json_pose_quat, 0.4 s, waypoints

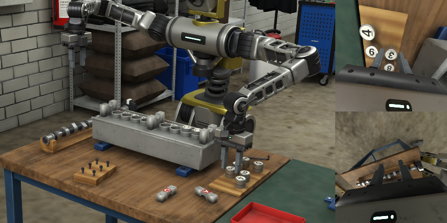R 389 -350 227, 0 0 -100, -100 0 0, 40. L 416 418 43, 0 0 -100, 4 -100 0, 38. Base. Camera 1742 1293 738, -72 -62 -31, -66 75 4
{"right": {"position": [0.389, -0.350, 0.227], "rotation": [0.000, -0.707, 0.707, 0.001], "gripper": 0.040}, "left": {"position": [0.416, 0.418, 0.043], "rotation": [0.002, 1.000, 0.022, 0.000], "gripper": 0.038}, "base": [0.000, 0.000, 0.000]}

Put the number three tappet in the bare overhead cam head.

{"left": {"position": [0.416, 0.418, 0.048], "gripper": 0.026}}
